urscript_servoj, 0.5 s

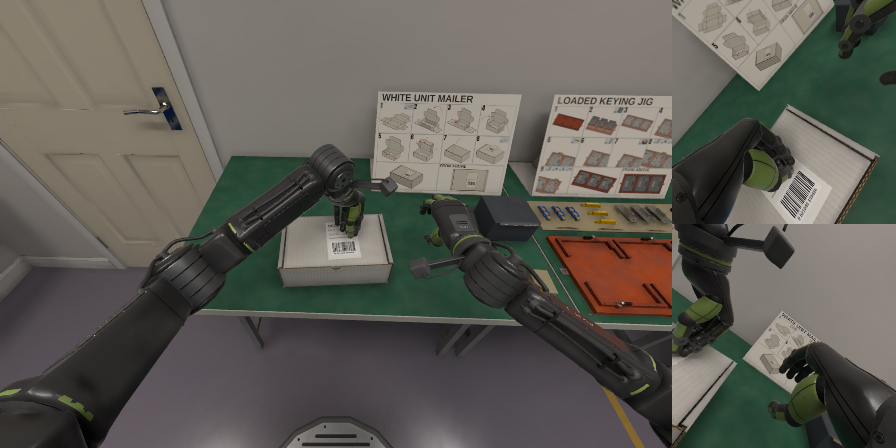R joints 20 50 -37 129 -6 -59 61, 507 -205 148, 59 4 -81, 81 4 59, 43, tips 15 18 124, 21 76 125, 4 76 125, -13 76 122, -27 78 109. L joints 60 5 -55 76 42 -87 34, 535 -42 92, -26 1 -97, -90 35 24, 0, tips 13 -38 124, 22 -46 123, 4 -47 123, -12 -49 121, -28 -53 109. Torso joints 445. Base. Head 0 47. Camera 100 -2 584, 68 0 -73, 0 -100 0
servoj([0.3533, 0.8696, -0.6459, 2.2551, -0.0973, -1.0373, 1.0649]) # right
rq_move(141) # right
set_thumb([0.015, 0.018, 0.124]) # right
set_index([0.021, 0.076, 0.125]) # right
set_middle([0.004, 0.076, 0.125]) # right
set_ring([-0.013, 0.076, 0.122]) # right
set_little([-0.027, 0.078, 0.109]) # right
servoj([1.0452, 0.0813, -0.9663, 1.3180, 0.7273, -1.5198, 0.5940]) # left
rq_move(255) # left
set_thumb([0.013, -0.038, 0.124]) # left
set_index([0.022, -0.046, 0.123]) # left
set_middle([0.004, -0.047, 0.123]) # left
set_ring([-0.012, -0.049, 0.121]) # left
set_little([-0.028, -0.053, 0.109]) # left
set_torso([0.445])
set_base([0.000, 0.000, 0.0000])
set_head([-0.0009, 0.8188])

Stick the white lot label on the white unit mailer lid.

servoj([0.3546, 0.8692, -0.6462, 2.2533, -0.0958, -1.0366, 1.0642]) # right
servoj([1.0931, 0.0384, -0.9510, 1.1377, 0.7411, -1.4485, 0.4997]) # left
set_thumb([0.015, -0.041, 0.123]) # left
set_index([0.023, -0.051, 0.125]) # left
set_middle([0.004, -0.050, 0.124]) # left
set_ring([-0.012, -0.051, 0.122]) # left
set_base([0.000, 0.000, -0.0001])
